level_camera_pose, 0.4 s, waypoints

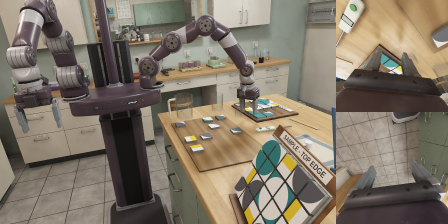R -444 283 721, 0 100 0, 97 0 22, 94. L 369 455 1126, 11 99 11, -72 0 69, 54. Base. Camera 515, -3 35 93, 100 9 0
R389571430500600500597500522094 L592614531511599511428500569054 B500500500

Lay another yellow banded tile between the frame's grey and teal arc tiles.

L558614509503599510405500532054
